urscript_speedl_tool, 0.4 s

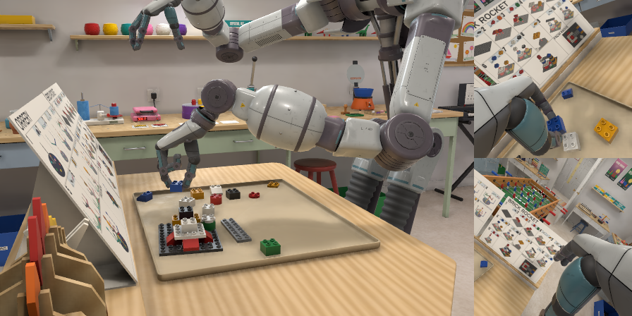R -247 -38 1478, 0 100 0, -90 0 -43, 119, tips 21 -14 152, 30 130 154, 6 130 155. L -156 314 1127, -1 100 0, 100 1 -10, 12, tips 21 -37 153, 24 -82 154, 9 -55 80. Camera 390, 0 22 98, 100 1 0

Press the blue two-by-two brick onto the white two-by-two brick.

speedl(in_tool([0.000, 0.000, 0.000, 0.00, 0.00, 0.00]), a=5) # right
rq_move(0) # right
set_thumb([0.000, 0.000, 0.000]) # right
set_index([0.000, 0.000, 0.000]) # right
set_middle([0.000, 0.000, 0.000]) # right
speedl(in_tool([-0.241, 0.076, -0.044, 0.00, 0.00, -0.35]), a=5) # left
rq_move(255) # left
set_thumb([0.000, 0.000, 0.000]) # left
set_index([0.000, 0.000, 0.000]) # left
set_middle([0.000, 0.000, 0.000]) # left
